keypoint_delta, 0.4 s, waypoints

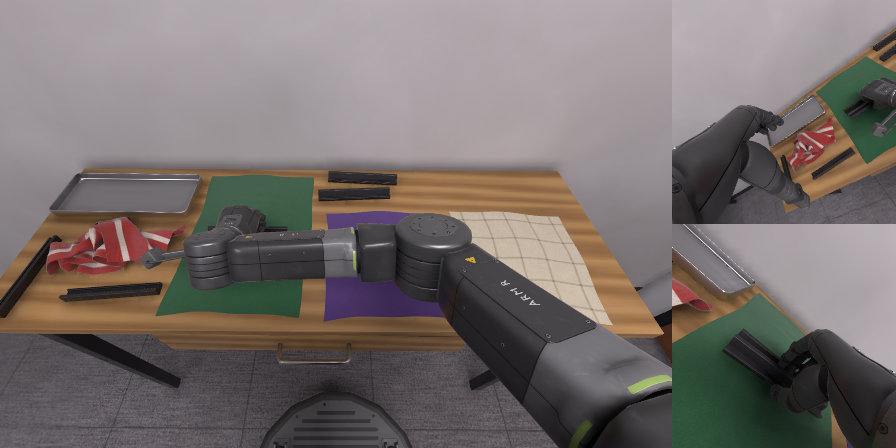R -199 530 370, 0 97 25, -10 -25 96, 19, tips 15 28 124, 21 63 125, 4 62 125, -13 61 121, -28 60 109. L -424 197 216, 0 100 0, 0 0 -100, 96, tips 15 12 123, 21 -106 124, 4 -106 125, -13 -107 122, -28 -104 102. Base. Head 0 50. Camera 1378, 0 79 61, 100 0 0

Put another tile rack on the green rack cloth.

R501505500496497514499505486t500515496i499491498m500495498r500499500l501500500 L501500500500499500500499500 B499500500 E504498
